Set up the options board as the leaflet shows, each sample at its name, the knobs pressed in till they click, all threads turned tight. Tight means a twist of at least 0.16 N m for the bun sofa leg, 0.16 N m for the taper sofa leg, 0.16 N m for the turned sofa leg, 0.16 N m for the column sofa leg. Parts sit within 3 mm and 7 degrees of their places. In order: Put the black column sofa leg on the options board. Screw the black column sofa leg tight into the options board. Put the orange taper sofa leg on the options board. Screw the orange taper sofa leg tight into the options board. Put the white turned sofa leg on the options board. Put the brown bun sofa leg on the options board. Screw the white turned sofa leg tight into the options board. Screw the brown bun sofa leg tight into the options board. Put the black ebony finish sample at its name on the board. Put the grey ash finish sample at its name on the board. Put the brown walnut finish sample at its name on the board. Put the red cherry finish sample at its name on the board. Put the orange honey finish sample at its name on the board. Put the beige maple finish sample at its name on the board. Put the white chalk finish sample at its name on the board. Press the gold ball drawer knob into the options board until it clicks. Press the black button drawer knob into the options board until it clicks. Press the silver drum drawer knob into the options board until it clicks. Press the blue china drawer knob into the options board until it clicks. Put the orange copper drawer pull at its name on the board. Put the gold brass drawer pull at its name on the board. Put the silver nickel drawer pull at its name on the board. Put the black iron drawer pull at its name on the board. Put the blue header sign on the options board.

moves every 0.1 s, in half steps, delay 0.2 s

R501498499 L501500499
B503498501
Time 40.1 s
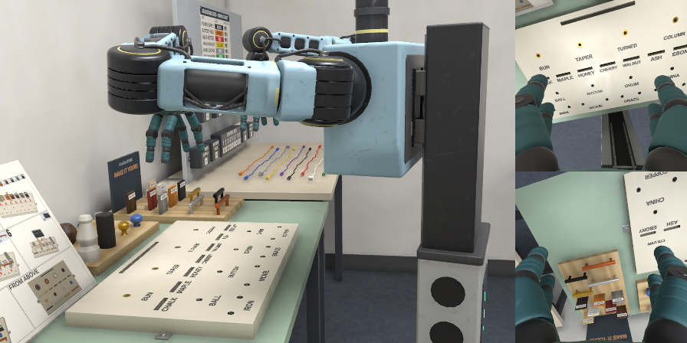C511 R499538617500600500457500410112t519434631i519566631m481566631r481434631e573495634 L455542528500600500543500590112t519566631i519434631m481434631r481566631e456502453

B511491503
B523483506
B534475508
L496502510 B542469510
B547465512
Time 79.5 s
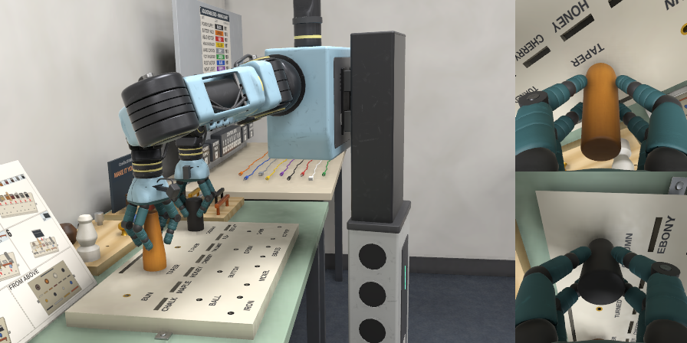C511 R456588583501600500593499464020t519482630i519519630m481518631r481482631e491531650 L442585517500600500448500414031t518524631i519477631m481477631r481523631e465514446

R501498501500640500500
R501498501501638499500 L501500501500484500500
R501498501501630499500
R501498501500592500500 L503498500
R501498501500548500500
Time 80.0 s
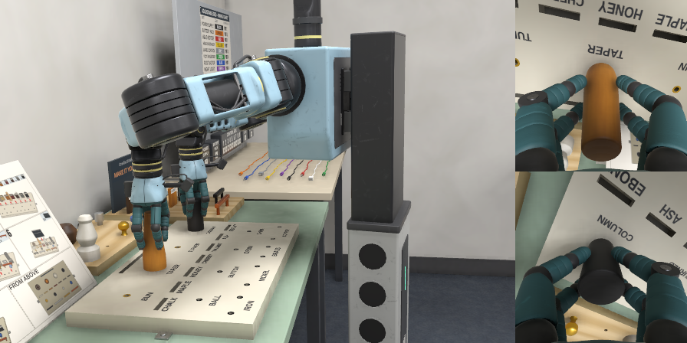C511 R456588583501600500516499401021t519482630i519519630m481518631r481482631e492535650 L442585517500600500498500400031t518524631i519477631m481477631r481523631e465514446

R501498501500516500500
hold
hold
Rt500508498i500486495m500486495r500514495 Lt500495500i500505500m500505500r500496500
R501498501500490500500t500503500i500495499m500495499r500505499
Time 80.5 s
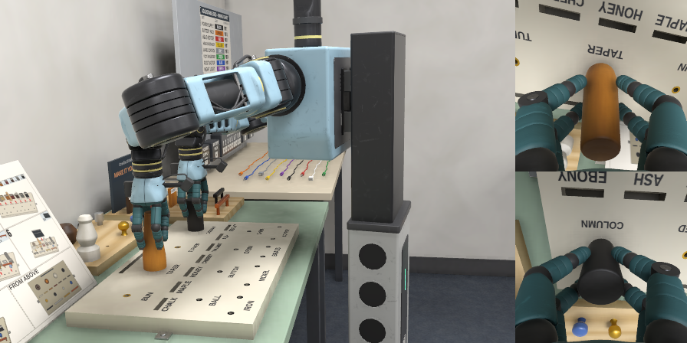C511 R455588583501600500485500401021t519481630i519518630m481518630r481482631e493536649 L442585517500600500498500400031t518524631i519477631m481477631r481523631e465514446

R501498501499452501500t500499500i500501500m500501500r500499500 Lt500494500i500505500m500505500r500496500
R503500500499410501500t500497500i500503500m500503500r500497500 Lt500497500i500499500m500501500r500496500
R503500500499378501500t500497500m500503500 L501500501500502500500t500497499i500505499m500505499r500496499
R504500501500366500500 L501500501500512500500t500492497i500513496m500513496r500489497
R503498503500362500500 L503500503500550500500t500488495i500520492m500520492r500483493
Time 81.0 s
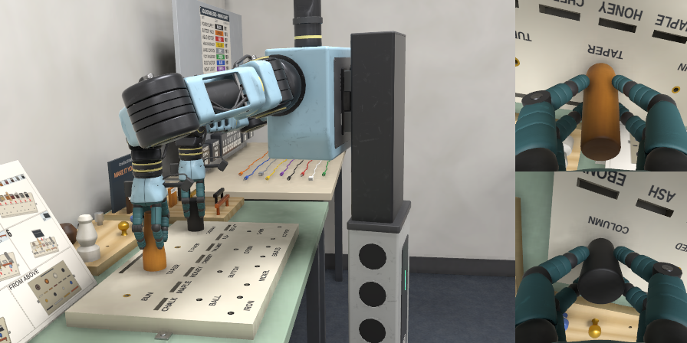C511 R455588583501600500528499404027t519478631i519522631m481521631r481479631e492534650 L442585517500600500497500400024t518519632i519479631m481480632r481519631e465514446

R503498503500360500500 L501498501500594500500t500487495i500520492m500520492r500482493
R501500501499360501500 L503498500500624500500
R503500500499362501500 L503498500500636500500i500518493m500518493
R504500501499362501500 L503498500500638500500
R503498500500362500500 L503498500500640500500
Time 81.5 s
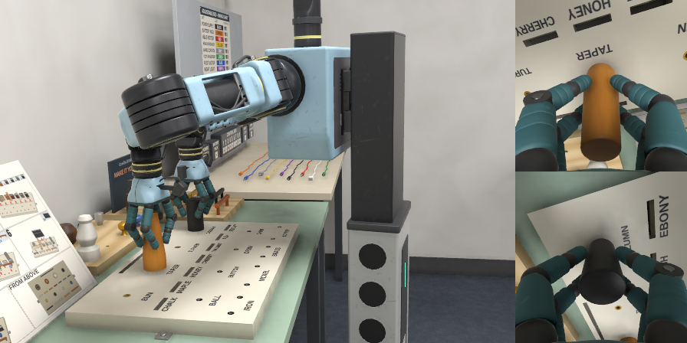C511 R455589583501600500597499475028t519478631i519522631m481522631r481479631e490529651 L442585517500600500437500422019t519517630i519482631m481483631r481517630e465514446

R503498500500362500500 L503498500500640500500
R501498501500362500500 L503498500501640501500
R501498501499362501500 L503498500500638500500
R501498501497362500500 L503498500500638500500
R503498500497360500500 L501498501499640501500
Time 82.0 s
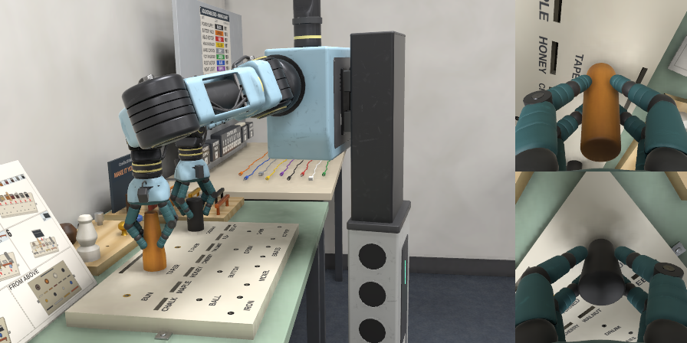C511 R455588583501600500564500577028t519478631i519522631m481522631r481478631e489525651 L442585517500600500403500525019t519517630i519482631m481483631r481517630e465514445

R504500501499360501500 L501498501500640500500
R503498500499362501500 L503498500500640500500
R501500501499362501500 L503498500500638500500
R501500501500362500500 L501498501500640500500
R501500501499362501500 L501498501500640500500
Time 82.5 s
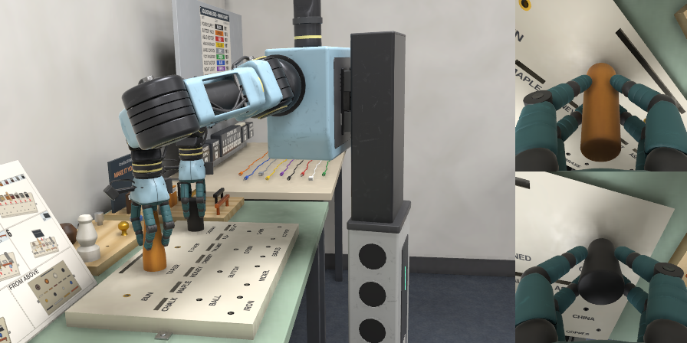C511 R455588583501600500466501594028t519478631i519522631m481522631r481478631e488521651 L442585517500600500472500596019t519517630i519482631m481483631r481517630e465515446

R503498500499362501500 L501498501500640500500e497494500
R503498503499362501500 L501498501500638500500
R501498501500362500500 L501498501500638500500
R501500501500360500500 L503498500500640500500
R501500501500360500500 L501498501500640500500
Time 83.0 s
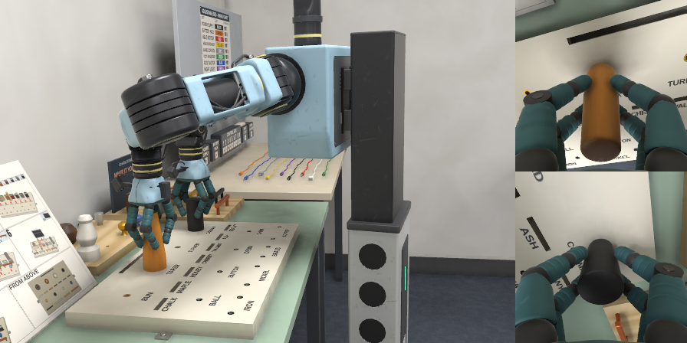C511 R456588583500600500402500518028t519478631i519522631m481522631r481478631e488518651 L442586517500600500569500572019t519517630i519482631m481483631r481517630e465514446

R501498501497362500500 L501498501500640500500
R503498500499362499500 L501498501500638500500
R504500501500370500500 L501498501500640500500
R501500501500408500500 L501498501500640500500
R501498501499452501500 L503498500500640500500
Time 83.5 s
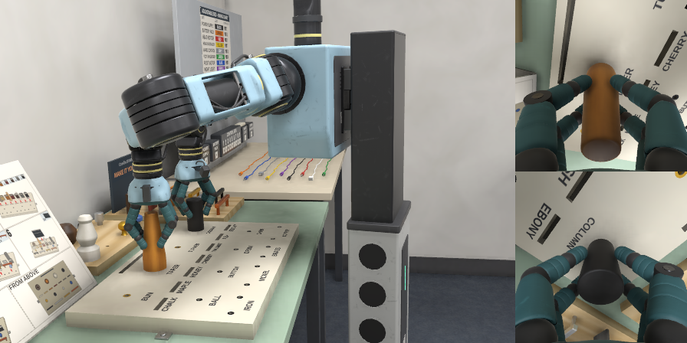C511 R456588583501600500432500427028t519478631i519522631m481522631r481478631e487515650 L442586517500600500597500477019t519517630i519483631m481483631r481517630e465514446

R501498501 L503498500500638500500
R503498500500496500500 L503498500500632500500
R503500500 L501498501500594500500
hold
hold
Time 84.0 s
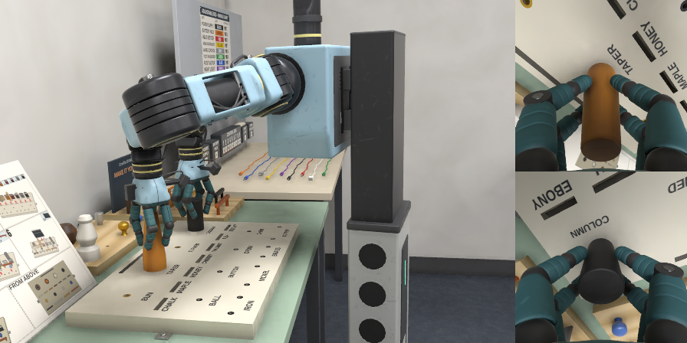C511 R455588583501600500442500418028t519478631i519522631m481522631r481478631e487515650 L442586517500600500542500409019t519517630i519482631m481483631r481517630e465514445

Lt499489496i501518493m501517493r501483493
Li501518493m501517493r501483493
Rt499504500i500496500m500495500r500505500 Lt499492497i501514495m501513495r501487495
Lt500497499i500505498m500505498r500496498
Rt499504500i500496500r500499500 L503498500500492500500t500501500i500499500m500499500r500501500
R501498501500504500500t500502500i500496499m500496499r500504499 L503498500500452500500t500503500i500497500m500497500r500503500
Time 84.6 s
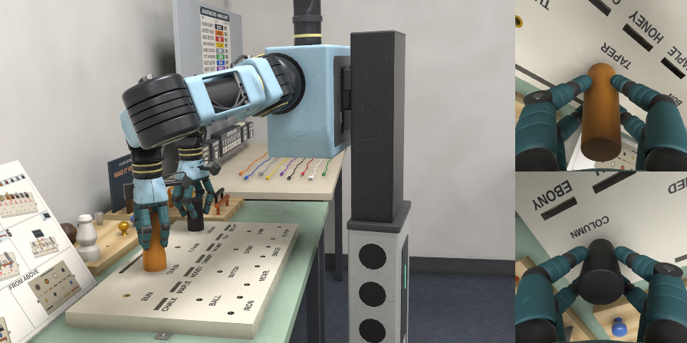C511 R456588583501600500442500418025t519480631i519521631m481520631r481480631e487515650 L442586517500600500540500408020t519518631i519482631m481482631r481518630e465514446

R501500501500514500500t500507498i500489496m500488496r500512496 L503498500500408500500t500504500i500496500m500496500r500504500
R501500501500550500500t500509497i500486495m500486495r500515495 L503500500500376500500r500503500
R503500503500592500500 L504500501500364500500
R503498500501622501500i500488496 L503500503500362500500m500499500
R503498500501634501500t500509497i500486495m500486495r500515495 L503498503500360500500i500499500m500499500
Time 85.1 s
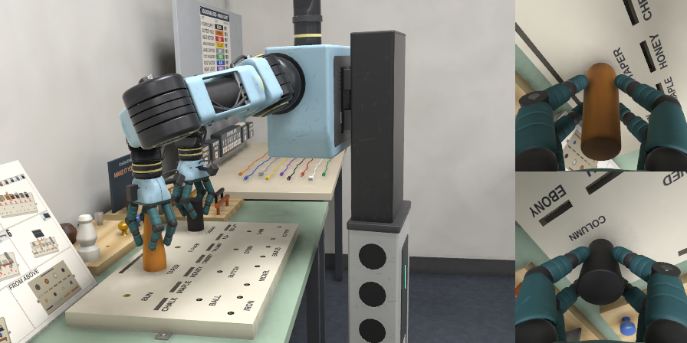C511 R455589583501600500418501443022t519481631i519519631m481518631r481481631e487515650 L442586517500600500591500459028t519522631i519478631m481478631r481522630e465514445

R503498500501636501500t500510496i500484494m500484494r500516494 L503498500500360500500t499501500m500499500r500501500
R503498500500638500500t500511495i500482493m500482492r500518492 L503498500500360500500m500499500
R503498500500638500500r500518493 L503498500500360500500
R501498501500638500500 L503500500500360500500
R503498500500636500500t499510497 L503500500499360501500
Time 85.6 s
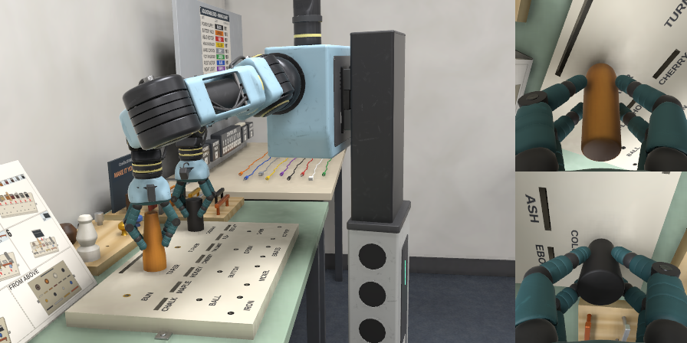C511 R456589583501600500408501540021t519482630i519518630m481518630r481482631e488518651 L442586517500600500581500558030t518523631i519477631m481477631r481523630e465515445

R503498500500636500500 L501498501499360501500
R503498500500636500500 L501498501500360500500
R501498501501638499500 L501498501500360500500
R501498501501638499500 L503498500500360500500
R501498501503638500500 L504500501500362500500
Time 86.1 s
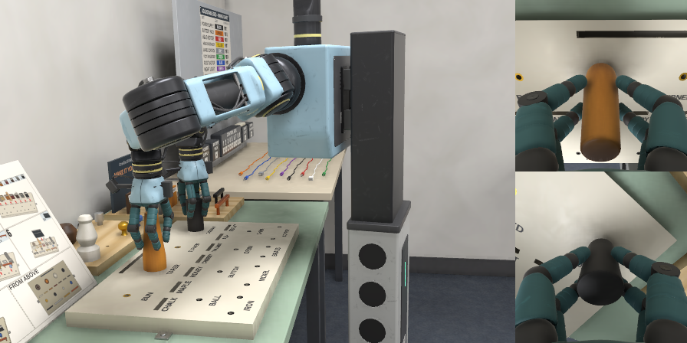C511 R456589583501600499487501599021t519481630i519518630m481518630r481482631e489522651 L442585517500600500490500600030t518523631i519477631m481477631r481523630e465515445

R501498501503636500500 L503500500500362500500
R501498501501636501500 L501498501499360501500
R501498501500638500500 L501498501499360501500e494498503
R501498501500638500500 L503500503500360500500
R501498501501638499500 L501500501500360500500
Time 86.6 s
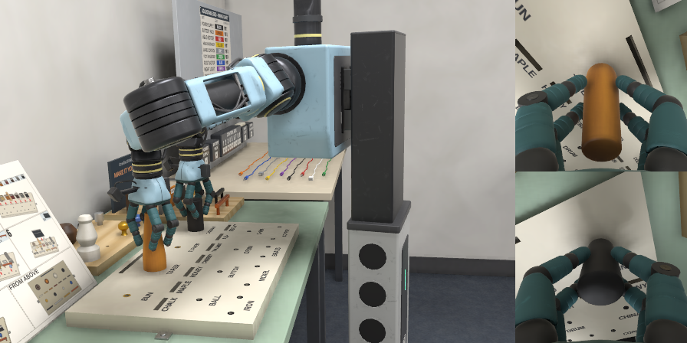C511 R456589583500600500571500571021t519481630i519518630m481518630r481482631e490526651 L442586517500600500414500551030t518523631i519477631m481477631r481523630e465515446

R501498501501636499500 L503498500500360500500
R501498501501636499500 L503498500500360500500
R501498501500638500500 L504498501500360500500
R501498501500638500500 L501498501500360500500
R501498501501638499500 L501500501500360500500
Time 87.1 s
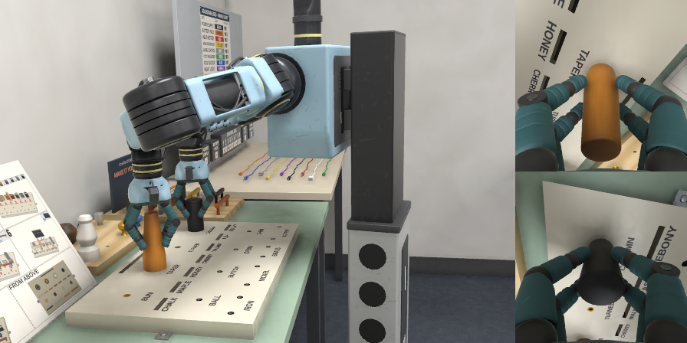C511 R456589583501600500597499476021t519481630i519518630m481518630r481482631e491531651 L442586517500600500413500451030t518523631i519477631m481477631r481523630e465515445

R501498501501636499500e504518496 L501500501500360500500
R501498501501636499500 L501498501500368500500
R501498501500636500500 L503498500500408500500
R501498501500630500500 L504498501500452500500
R501498501500594500500
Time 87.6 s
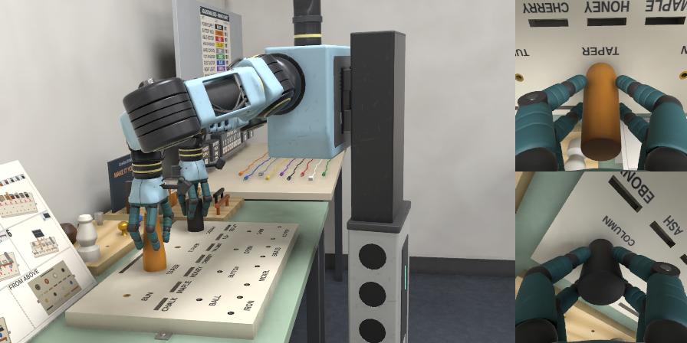C511 R456589583501600500531500405021t519481630i519518630m481518631r481482630e493535650 L442585517500600500491500400030t518523631i519477631m481477631r481523630e465516446

hold
hold
Ri500483493m500483493r500514494
Rt500512496m500485494
hold
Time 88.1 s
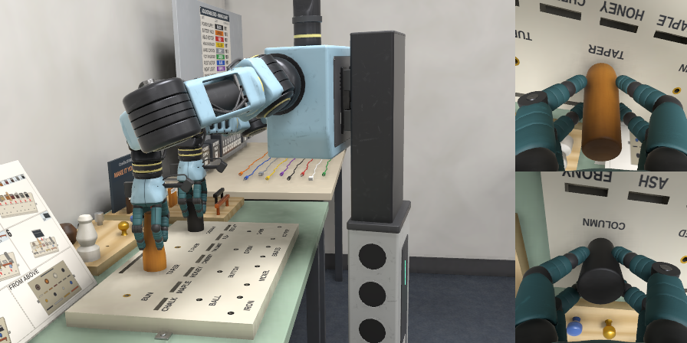C511 R455589583501600499491500400022t519480630i519519631m481516630r481484630e494538649 L442586517500600500498500400030t518523631i519477631m481477631r481523630e465516446

hold
Rt500506498i500491497m500492497r500507497 Lt500496500i500504500m500505500r500496500
R504498501500496500500t499500500i500499500m500501500r500499500
R504498501500460500500t500498500i500502500m500502500r500498500 Lt500496500i500504500
R506498500500420500500t500497500i500503500m500503500r500497500 Lt500501500i500504500m500500501r500496500
R504500501499390501500 L503500500500502500500t500499499i500502499m500503499r500498499
R504500501499378501500 L501500501500512500500t500493498i500509497m500511496r500491497
R504500501499376501500t500501500 L503500500500552500500t500488496i500517494m500518493r500484494
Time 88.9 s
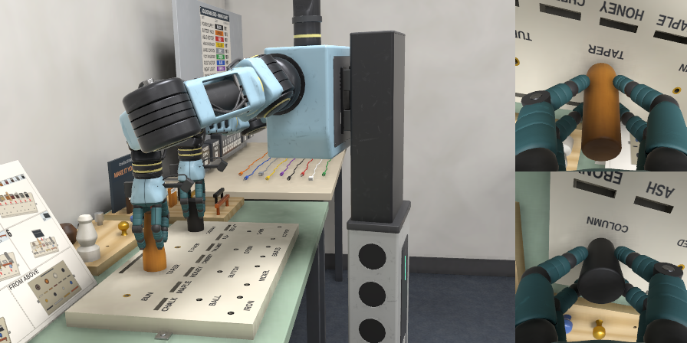C511 R455589583501600500528499404029t519477631i519523631m481520630r481480631e493536650 L442585517500600500498500400024t518521631i519481631m481480631r481520631e465515445

R503498500500382500500t500501500 L503498500500594500500t500488496i500519492m500519492r500481493
R501498501500416500500 L503498500500624500500i500518493m500518493
L503498500499636501500e496496501
L503498500499638501500
L503498500500640500500i500518493
